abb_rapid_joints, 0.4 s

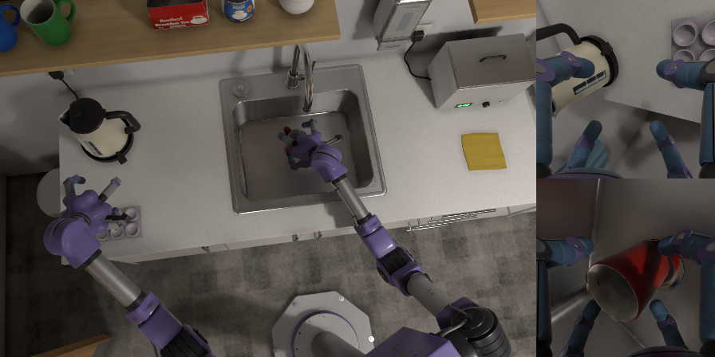R joints 26 4 73 22 -76 -108, 783 -310 811, 57 -6 -82, -50 77 -40, 110, tips 0 -65 179, 65 0 179, 0 65 178, -65 0 179. L joints 70 14 42 55 -101 31, 899 360 1114, 50 -22 -84, -86 -20 -46, 107, tips 0 63 178, 64 0 179, 0 -64 178, -64 0 179. Camera 420 97 2381, 19 -14 -97, -56 -83 1
T_ROB_R: MoveAbsJ [26.1,3.8,73.3,21.6,-76.1,-107.7], vmax, fine, tool0;
T_ROB_R: g_MoveTo 110.1;
T_ROB_R: Set_thumb [0.0,-65.0,179.1];
T_ROB_R: Set_index [65.2,0.2,178.7];
T_ROB_R: Set_middle [-0.5,64.7,178.4];
T_ROB_R: Set_ring [-65.1,0.2,178.8];
T_ROB_L: MoveAbsJ [69.6,13.5,41.7,54.7,-101.1,31.4], vmax, fine, tool0;
T_ROB_L: g_MoveTo 107.2;
T_ROB_L: Set_thumb [0.0,63.3,178.4];
T_ROB_L: Set_index [63.6,0.3,178.5];
T_ROB_L: Set_middle [-0.2,-63.6,178.5];
T_ROB_L: Set_ring [-63.8,0.4,178.7];

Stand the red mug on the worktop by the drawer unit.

T_ROB_R: MoveAbsJ [26.0,3.8,72.6,21.1,-75.0,-108.1], vmax, fine, tool0;
T_ROB_R: g_MoveTo 110.0;
T_ROB_R: Set_index [64.9,0.2,178.5];
T_ROB_R: Set_middle [-0.4,65.1,178.4];
T_ROB_R: Set_ring [-64.8,0.2,178.5];
T_ROB_L: MoveAbsJ [69.6,13.5,41.7,54.7,-101.1,31.3], vmax, fine, tool0;
T_ROB_L: g_MoveTo 107.4;
T_ROB_L: Set_index [63.2,0.9,178.6];
T_ROB_L: Set_middle [-0.5,-64.1,179.2];
T_ROB_L: Set_ring [-64.1,0.6,178.7];
